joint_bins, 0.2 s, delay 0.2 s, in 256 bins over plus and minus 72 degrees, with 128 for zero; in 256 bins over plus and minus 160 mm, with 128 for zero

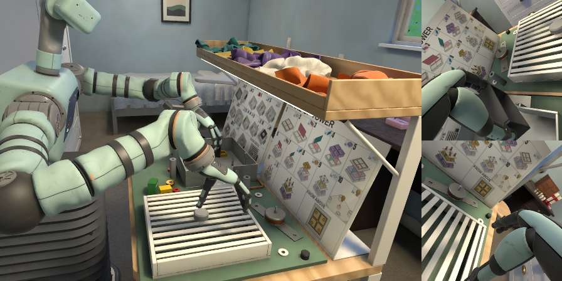R joints 10 85 15 115 92 -89 70, 487 -450 146, 0 0 -100, 97 -26 0, 81, tips 13 -10 103, 18 89 104, 3 90 105. L joints 93 20 -55 89 84 -93 68, 528 -130 155, -1 0 -100, -74 68 1, 67, tips 12 -1 105, 18 -80 106, 3 -80 105. Torso joints 159. Base. Camera 296 -978 521, 27 89 -37, 96 -27 4

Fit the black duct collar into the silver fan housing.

128 128 128 128 128 128 128 255 128 128 128 128 128 128 128 128 128 135 116 125 106 125 122 148 164 128 128 128 128 128 128 128 128 128 128 128 128 128
